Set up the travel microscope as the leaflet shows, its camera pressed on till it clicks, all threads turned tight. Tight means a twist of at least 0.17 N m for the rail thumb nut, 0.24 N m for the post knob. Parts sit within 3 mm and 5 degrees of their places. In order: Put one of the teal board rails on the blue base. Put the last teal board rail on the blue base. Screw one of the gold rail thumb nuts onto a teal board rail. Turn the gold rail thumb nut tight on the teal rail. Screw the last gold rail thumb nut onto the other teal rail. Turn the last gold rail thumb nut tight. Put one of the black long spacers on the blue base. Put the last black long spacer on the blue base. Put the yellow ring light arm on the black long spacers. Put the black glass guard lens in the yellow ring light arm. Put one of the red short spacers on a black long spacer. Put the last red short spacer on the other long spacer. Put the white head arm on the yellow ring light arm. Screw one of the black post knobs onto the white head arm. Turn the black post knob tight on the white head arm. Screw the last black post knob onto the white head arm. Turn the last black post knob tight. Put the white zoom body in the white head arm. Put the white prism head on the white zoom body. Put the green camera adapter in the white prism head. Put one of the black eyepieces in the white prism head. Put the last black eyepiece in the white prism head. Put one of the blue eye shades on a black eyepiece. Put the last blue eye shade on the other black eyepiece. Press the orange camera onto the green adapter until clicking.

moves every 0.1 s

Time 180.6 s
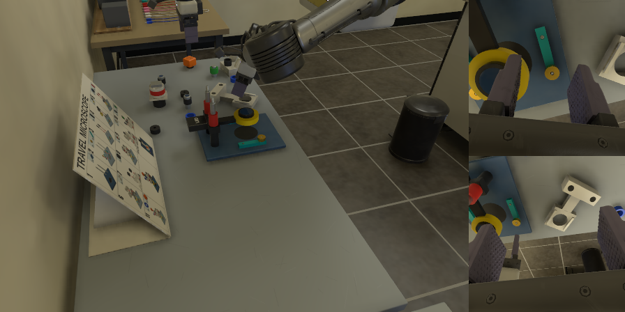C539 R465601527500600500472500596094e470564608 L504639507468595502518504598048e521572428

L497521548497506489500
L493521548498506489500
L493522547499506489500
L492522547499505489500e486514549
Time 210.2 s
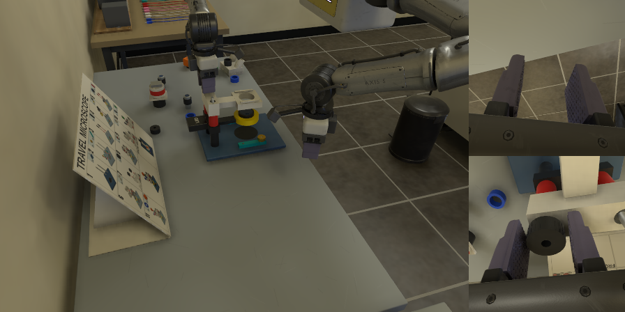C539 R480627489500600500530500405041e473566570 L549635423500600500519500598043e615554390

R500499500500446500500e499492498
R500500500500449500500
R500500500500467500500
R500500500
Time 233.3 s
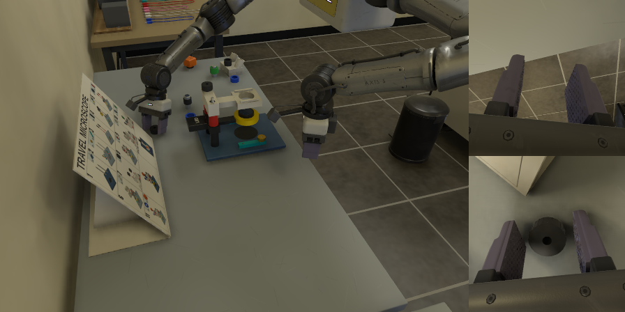C539 R433669494488595472408500540050e486598567 L549635423500600500519500598043e615554390

R500500500500500500478
hold
R500500500
hold
hold
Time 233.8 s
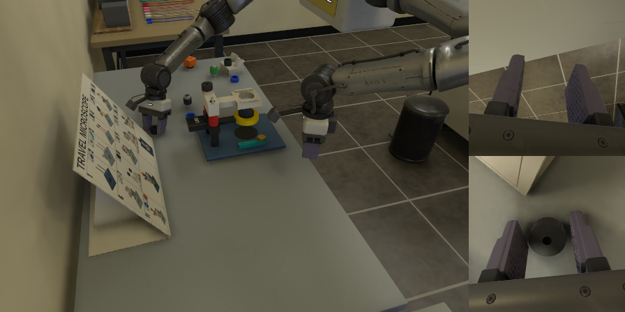C539 R433669494488595472408500540040e486598567 L549635423500600500519500598043e615554390

hold
hold
hold
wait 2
R501487499500499500500
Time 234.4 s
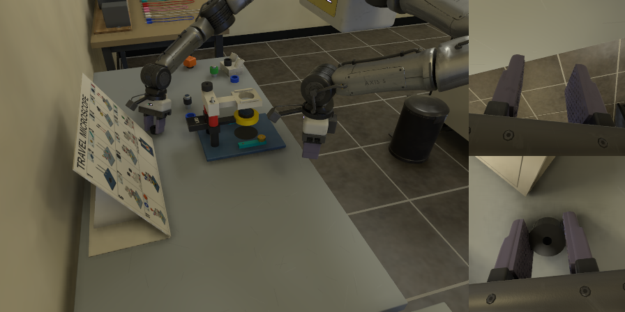C539 R433669494488595472408500540033e486598567 L549635423500600500519500598043e615554390

R504474498500498500500
R513462494501493500500e486485519
R523458490502487500500e486483517
R530455487502484500500e488482513
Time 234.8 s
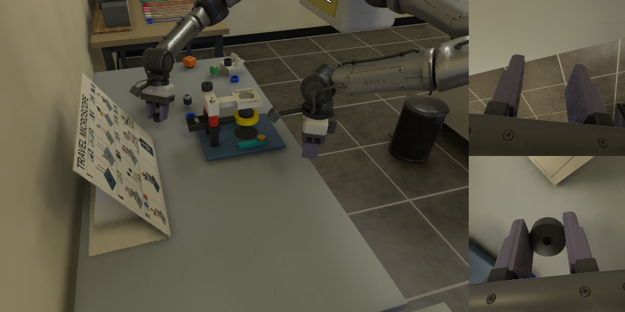C539 R439653491491596472404499528033e481592574 L549635423500600500519500598043e615554390

R532455486501483499500e490483509
R532454485501482499500e491481504
R532454486501482499500e491481500
R532453485501482499500e493480497
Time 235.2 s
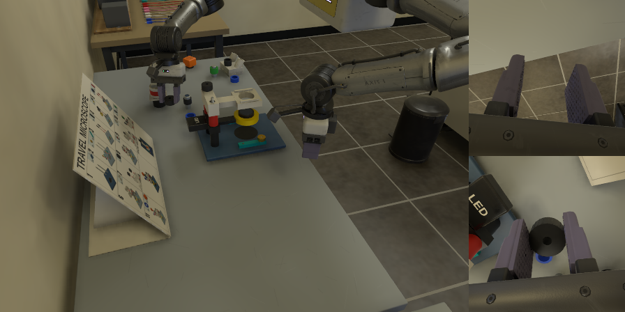C539 R453634485498596472400499504033e477585576 L549635423500600500519500598043e615554390

R533454485500482499500e494481494
R536457483499482499500e496483491
R539463482499481499500e498485488
R543475481499481499500e501491484
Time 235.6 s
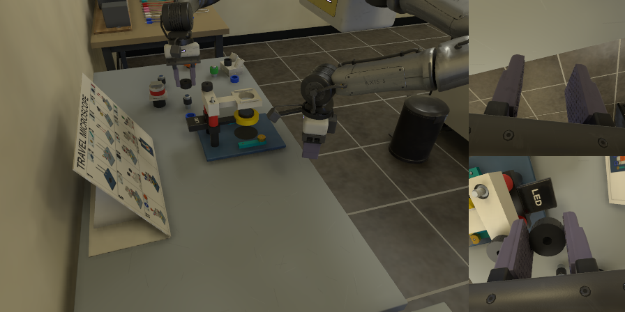C539 R466619479506596472402500480033e475578573 L549635423500600500519500598043e615554390

R544488480499483500500e504498482
R540501482499486500500e505502484
R532507486499489499500e506506485
R521510491499493499500e505508491
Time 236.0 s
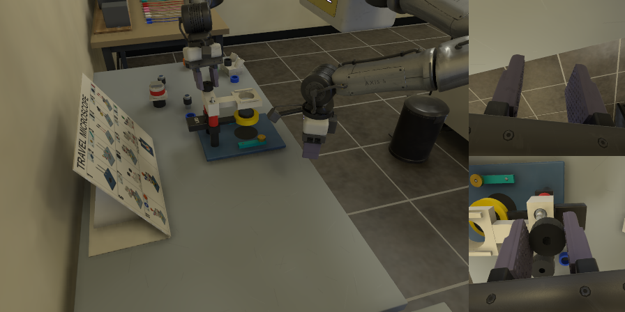C539 R484617471513595472409500459033e477578566 L549635423500600500519500598043e615554390

R512511495499496500500
R505507498
hold
hold
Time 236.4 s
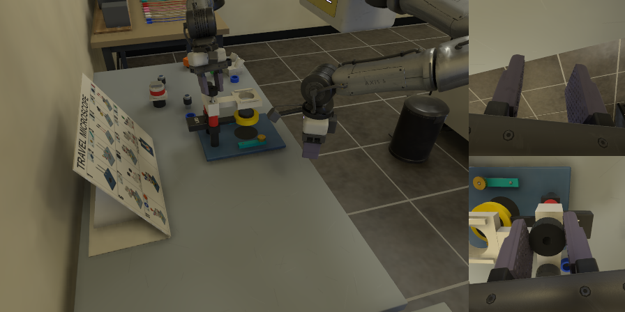C539 R486620471513595472410499457033e478580565 L549635423500600500519500598043e615554390

hold
hold
R500504500
R500508501501500499500
R500509501
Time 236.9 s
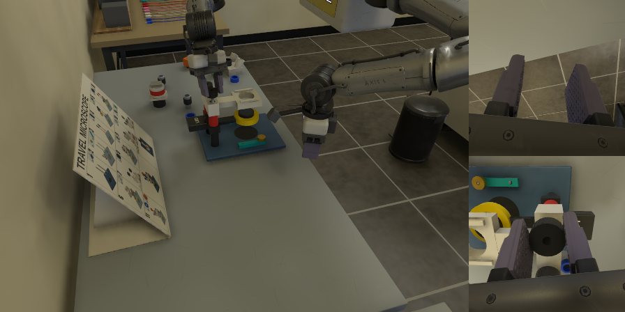C539 R486622471514595473410500457033e478581565 L549635423500600500519500598043e615554390

R500507500
R500507500
R500507500
R500505500
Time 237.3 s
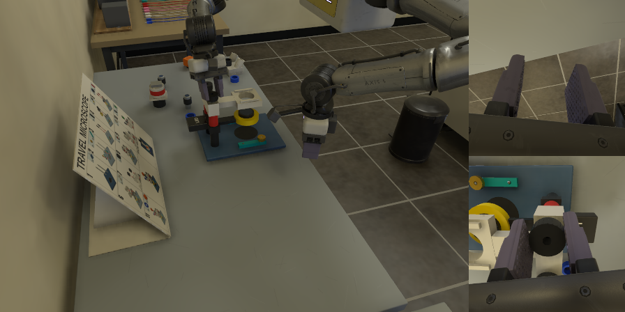C539 R486624471514595473410501457033e479582565 L549635423500600500519500598043e615554390

hold
hold
R500502499500500500510
R500502499500500500509
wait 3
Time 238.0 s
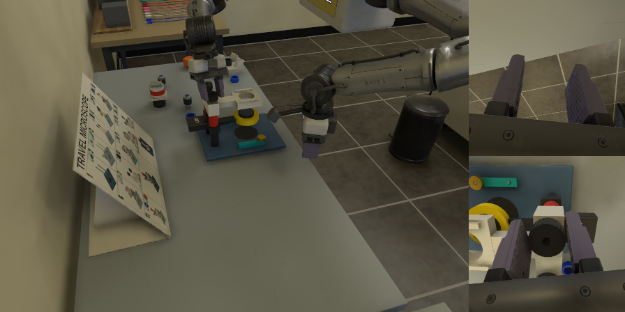C539 R486625471514595473410501457042e479583565 L549635423500600500519500598043e615554390

R500500500
R500499501500495502500
R499500501500487505500
R500501500501476509500
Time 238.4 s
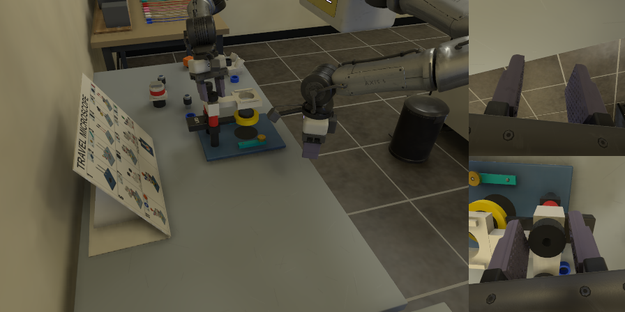C539 R486625471513596474414498449042e479582565 L549635423500600500519500598043e615554390

R500501500502467511500
R499501501504460512500
R499501502504457512500
R500501501505455511500e500482488
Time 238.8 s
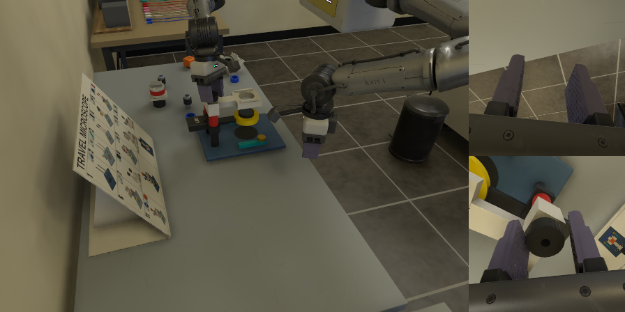C539 R486626471508598484454489412042e479577561 L549635423500600500519500598043e615554390

R499501501505455510500
R499500501506456508500
R499501501506458507500
R500501501505464505500
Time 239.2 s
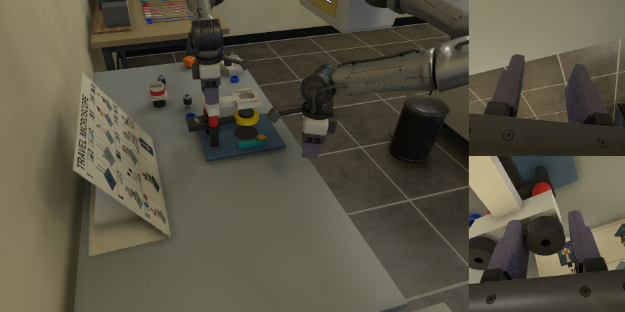C539 R485626472502600495516495401042e479571555 L549635423500600500519500598043e615554390

R500500501504472503500
R500500501503483502500
R500500500502493501500
hold
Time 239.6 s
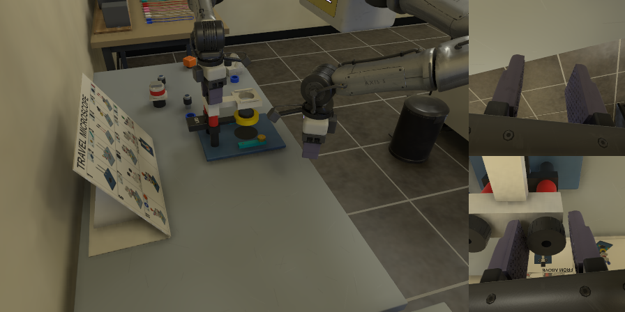C539 R485626472500600500543500410042e480570553 L549635423500600500519500598043e615554390

hold
hold
R500500500500500500486
hold
hold
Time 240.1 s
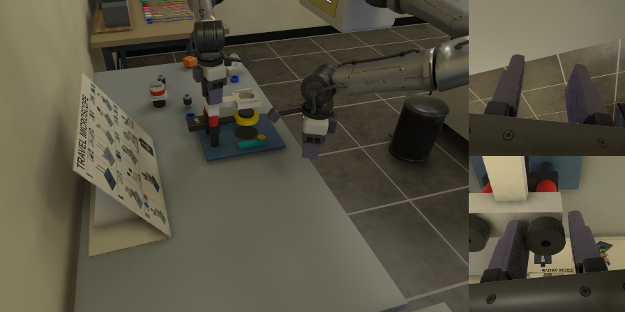C539 R485626472500600501543501410040e480570553 L549635423500600500519500598043e615554390

hold
hold
hold
R500500500499512500500
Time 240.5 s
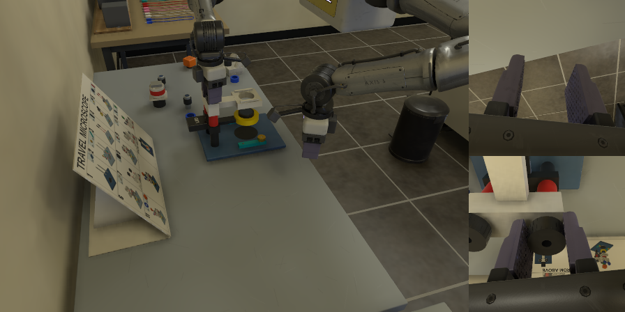C539 R485626472500600501542501409033e480570553 L549635423500600500519500598043e615554390

R500500499499535500500
R500500499500551500500e501503501
R500500499500557500500
R500500499499558500500
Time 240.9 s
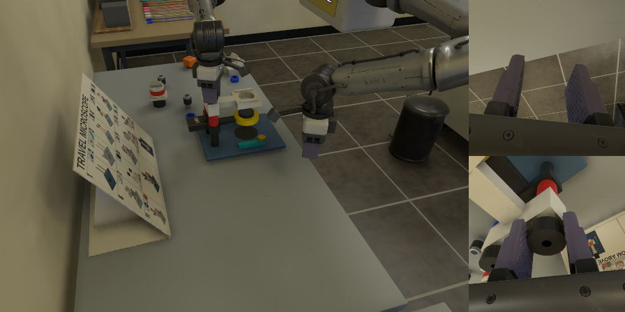C539 R485626472500600501482501402033e480571553 L549635423500600500519500598043e615554390

R500500499499558500500
R500500499500558500500e502507501
R500500499499558500500
R500500499499558500500
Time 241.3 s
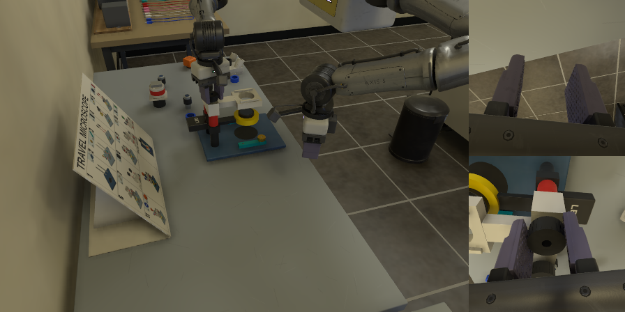C539 R485626472500600500410500457033e481575554 L549635423500600500519500598043e615554390

R500500499500558500500e502507500
R500500499500558500500
R500500499500558501500
R500500499500558501500
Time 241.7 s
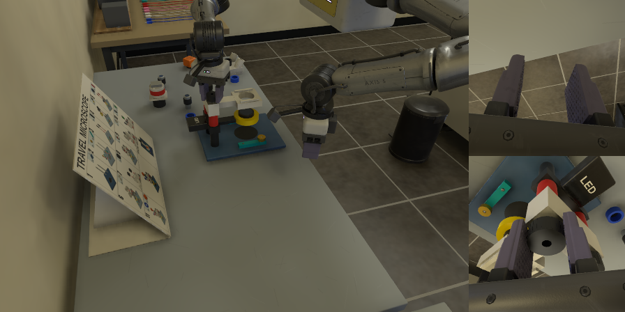C539 R485626472500600500404500529033e482578554 L549635423500600500519500598043e615554390

R500500499500558501500
R500500499500558501500e504509500
R499500499500558501500
R499500499500557501500
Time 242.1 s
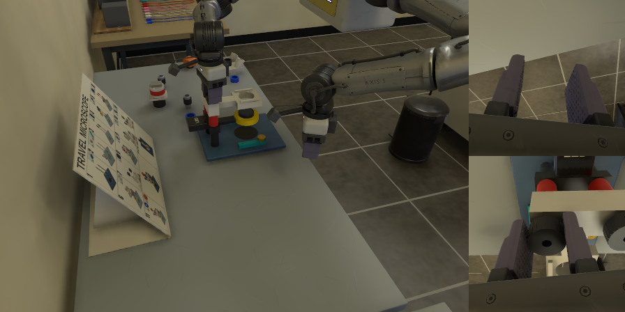C539 R485626472500600500467500594033e484583554 L549635423500600500519500598043e615554390

R499500499500558501500e505511499
R499500499500558500500
R499500499500558500500
R499500499500558501500
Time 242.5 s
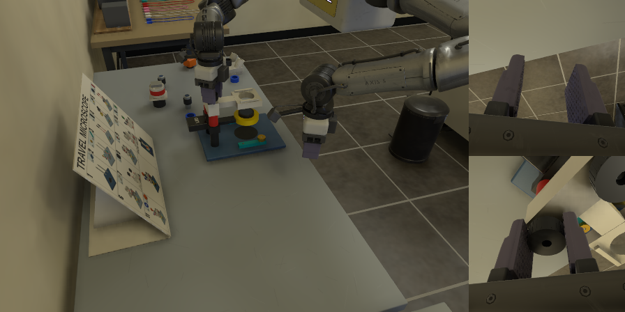C539 R485626472500600500548500588033e486588553 L549635423500600500519500598043e615554390

R499501500500558500500e507512498
R499501500500558500500
R500501500500558500500
R500501500500545500500
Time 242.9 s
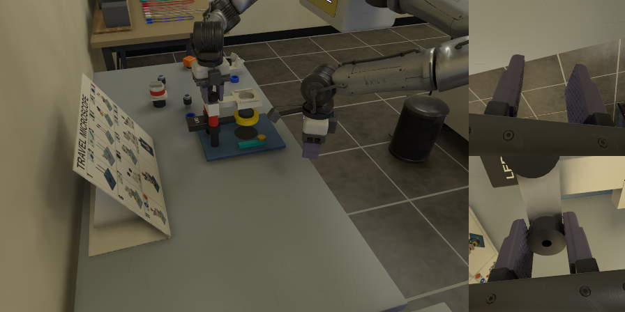C539 R485626472500600500597500524033e490594552 L549635423500600500519500598043e615554390

R500501500500523500500
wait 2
R500500500500500500510
R500500500500500500508
hold
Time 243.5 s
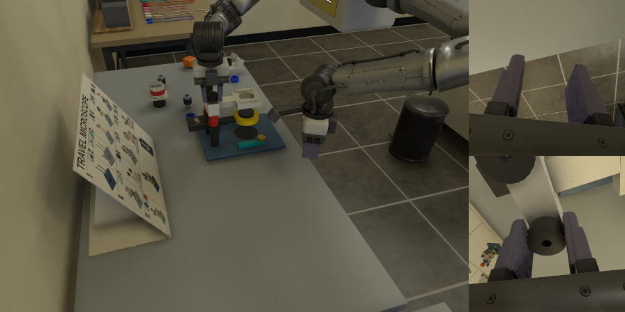C539 R485626472500600500599500513033e491596552 L549635423500600500519500598043e615554390

hold
hold
hold
R500500500500496500500
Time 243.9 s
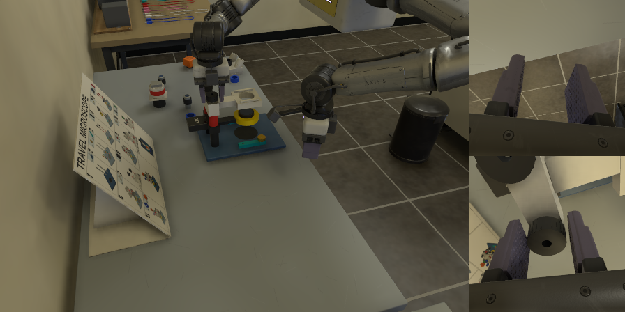C539 R485626472500600500599500513041e491596552 L549635423500600500519500598043e615554390

R500500500500477500500
R500500500500456500500e491487503
R499500500500445500500
R499500500500443500500
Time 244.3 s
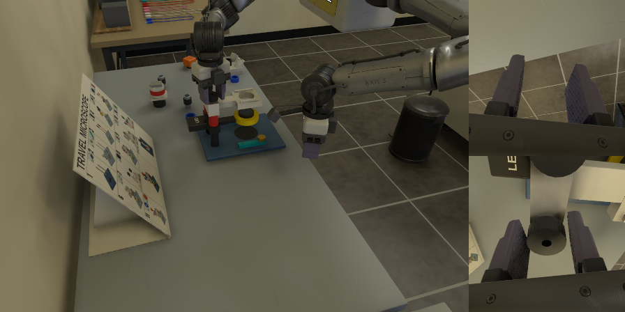C539 R485626472500600500579500561041e489591553 L549635423500600500519500598043e615554390

R500500500500442500500
R501500500500442500500e491485502
R500500500500442500500
R499499500500443500500
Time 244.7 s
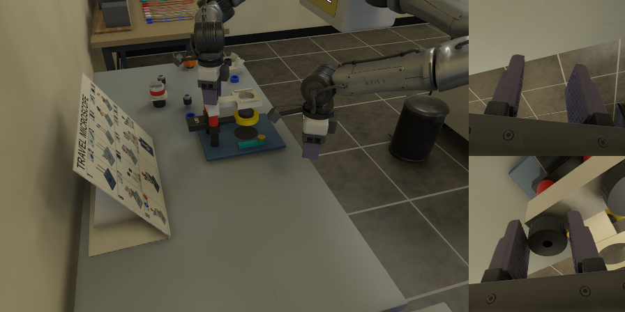C539 R485626472500600500508500600041e485586554 L549635423500600500519500598043e615554390

R500500500500443500500
R500500500500443499500
R500500500501442500500e495486500
R500500500500443500500
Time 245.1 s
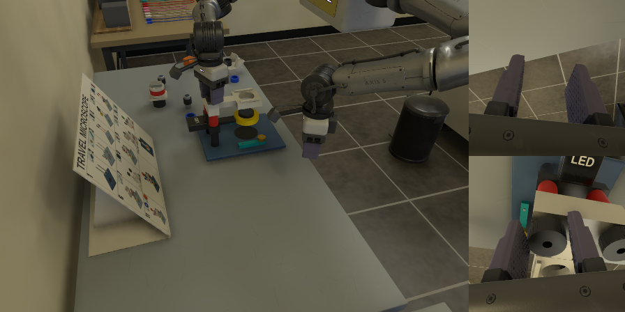C539 R485626472500600500431500573041e483581554 L549635423500600500519500598043e615554390

R500500500500443500500
R500500500500442500500
R500499500500442500500
R500500500500443500500e496488499
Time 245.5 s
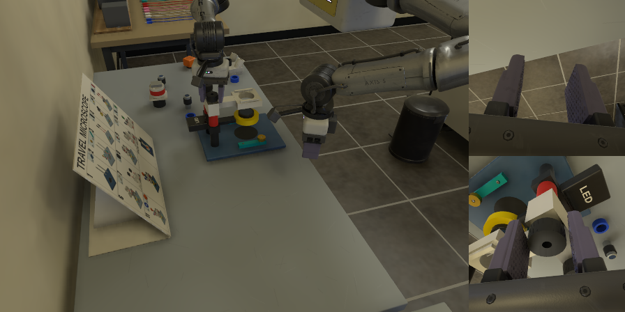C539 R485626472500600500400500509041e482577554 L549635423500600500519500598043e615554390

R500500500500443500500
R500499500500442500500
R500500500501442500500
R500500500500442500500
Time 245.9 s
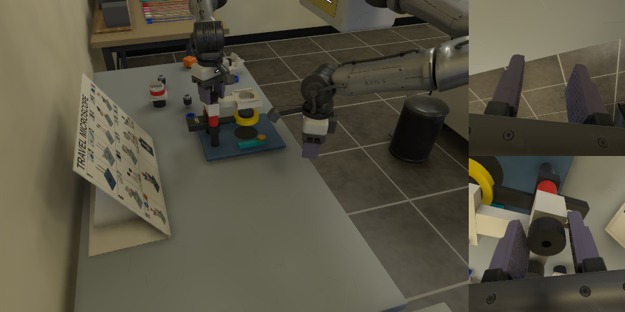C539 R485626472500600500434500425041e481573553 L549635423500600500519500598043e615554390

R500500499500443500500
R500500500500443500500e498491499
R500500500500443500500
R500499500500442500500
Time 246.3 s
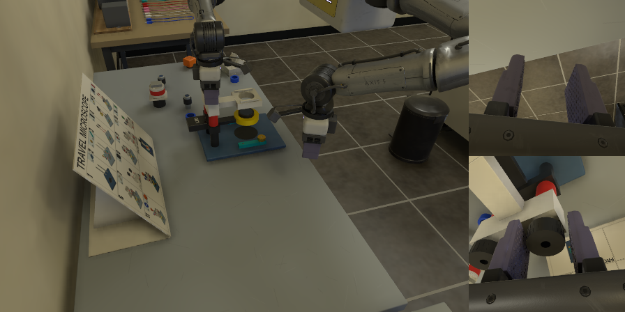C539 R485626472500600500500500400041e480570553 L549635423500600500519500598043e615554390

R500500500500442500500
R500500500500443500500
R500500500500443500500e499492499
R500500500500446500500
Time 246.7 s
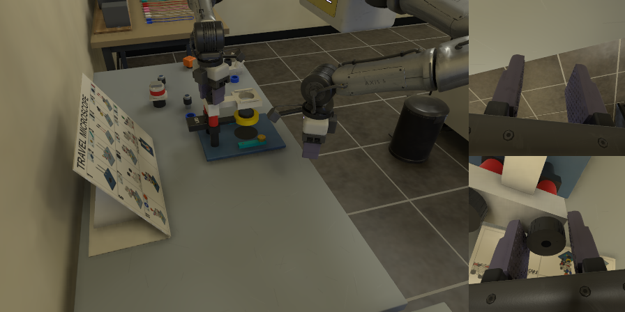C539 R485626472500600500581500441041e480568553 L549635423500600500519500598043e615554390

R500500500500465500500
hold
hold
hold
R500500500500500500487
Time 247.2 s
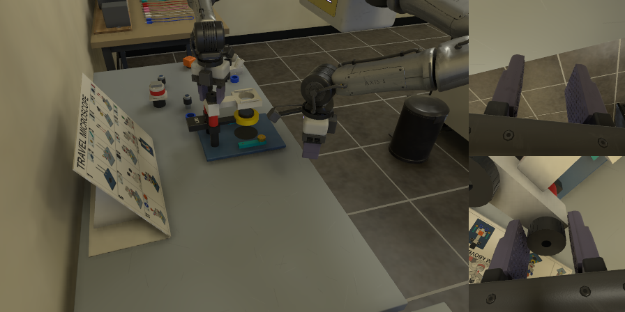C539 R485626472500600500595500469041e480567553 L549635423500600500519500598043e615554390

R500500500
hold
hold
hold
hold
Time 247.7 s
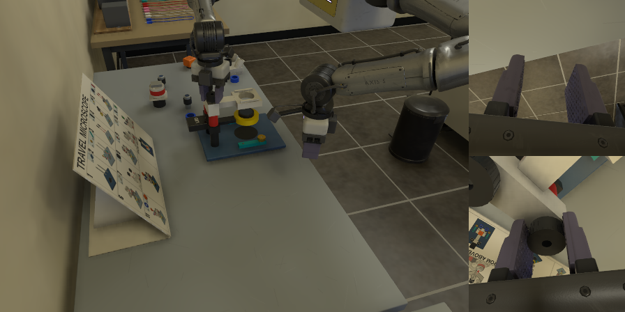C539 R485626472500600500595500469032e480567553 L549635423500600500519500598043e615554390

R500500500500504500500
R500500500500522500500
R500500500500541500500
R500500500500551500500e501504499
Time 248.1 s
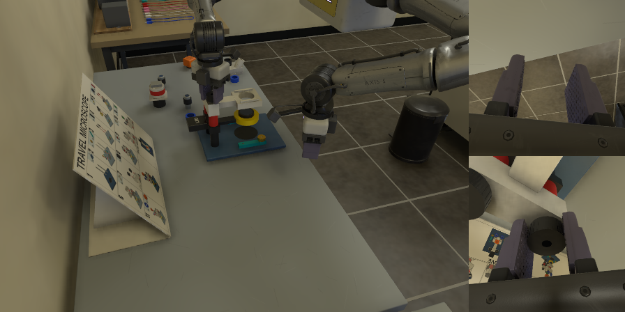C539 R485626472500600500581500442032e480568553 L549635423500600500519500598043e615554390

R500500500500553500500
R500500500500554500500
R500500500500554500500e501505499
R500500500500554500500
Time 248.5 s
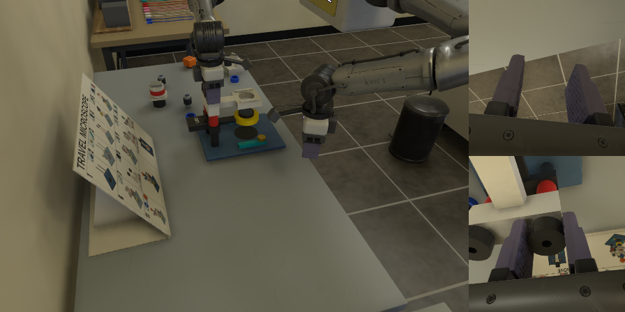C539 R485626472500600500517500402032e480570553 L549635423500600500519500598043e615554390

R500500499500554500500
R500500499500554500500e501505500
R500500499500554500500
R500500499500553500500
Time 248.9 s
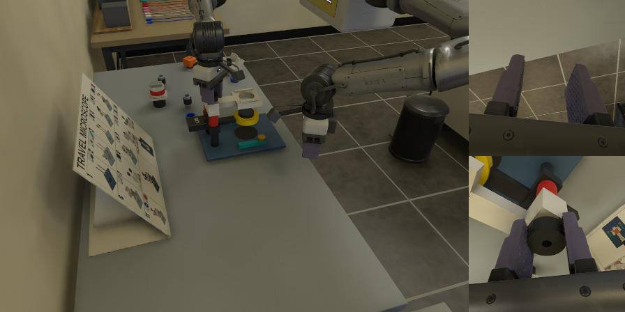C539 R485626472500600500451500413032e481573553 L549635423500600500519500598043e615554390

R500500499500554500500
R500500499500554500500
R500500499500554500500e502505500
R500500499500554500500
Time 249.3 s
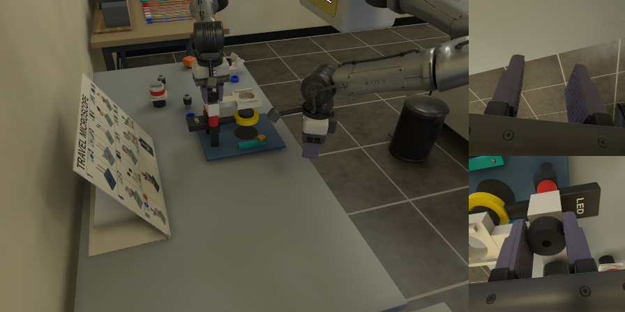C539 R485627472500600500402500481032e481576554 L549635423500600500519500598043e615554390

R500500499500554501500
R500500499500554501500
R500500499500554500500
R500500499500553500500e503508499
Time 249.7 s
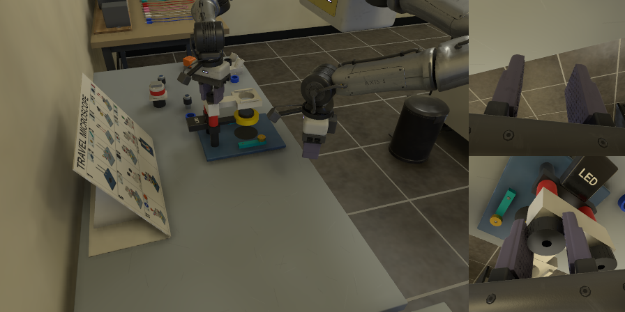C539 R485627472500600500417500556032e483580554 L549635423500600500519500598043e615554390

R499500499500554500500
R499500499500554500500
R499500499500554500500
R499500499500553500500e505510499
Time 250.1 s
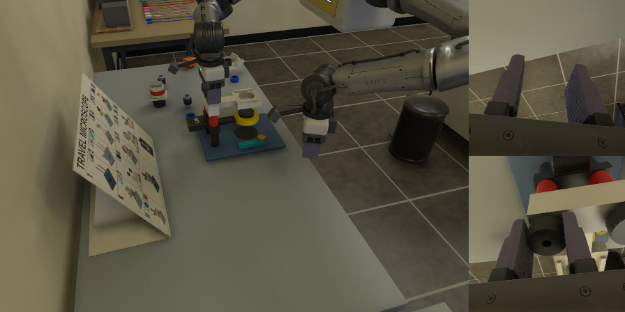C539 R485627472500600500480500598032e485584554 L549635423500600500519500598043e615554390

R499500499500554501500
R499500499500554501500
R499500499500554500500e506511499
R499500500500554500500
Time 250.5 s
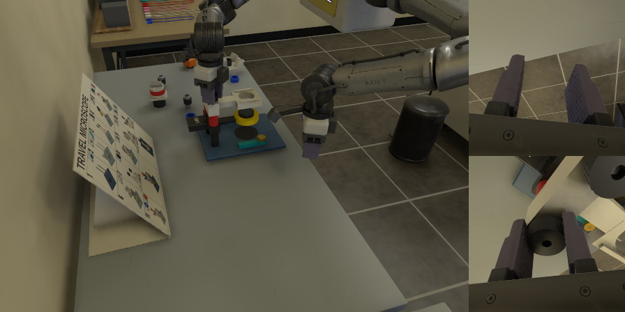C539 R485627472500600500554500584032e487589553 L549635423500600500519500598043e615554390

R499500500500554500500
R499500500500554500500
R500500500500550500500
R500500500500532500500
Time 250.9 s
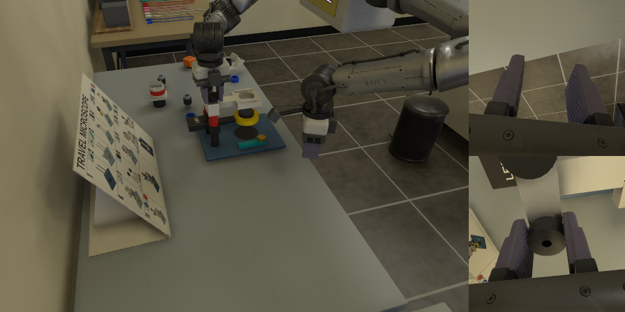C539 R485627472500600500597500523032e491595552 L549635423500600500519500598043e615554390

hold
R500500500500502500500
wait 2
R500500500500500500510
R500500500500500500509
